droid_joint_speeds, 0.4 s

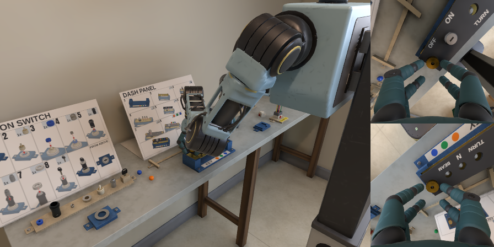R joints 21 23 -41 91 27 -93 -18, 449 -158 906, 5 -4 -100, 57 82 0, 29, tips 18 -23 131, 19 22 131, -19 23 131, -19 -22 131. L joints 24 7 -44 83 21 -99 75, 430 64 907, -3 5 -100, -83 -55 0, 29, tips 18 22 131, 19 -23 131, -19 -22 131, -19 22 131. Torso joints 878. Base. Camera -182 717 1454, 63 -64 -44, -71 -71 1

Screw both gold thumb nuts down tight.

[0.27, 0.21, -0.41, -0.01, 0.41, 0.26, -1.83, 0.75, 0.000, 0.004, 0.000, 0.000, 0.000, 0.000, 0.000, -0.003, 0.000, 0.000, 0.000, 0.000, -0.25, -0.35, 0.44, 0.00, -0.43, -0.07, 1.72, 0.74, 0.000, -0.002, 0.000, 0.000, 0.000, 0.000, 0.000, 0.000, 0.000, 0.000, 0.000, 0.000, -0.001, 0.000, 0.000, 0.000]
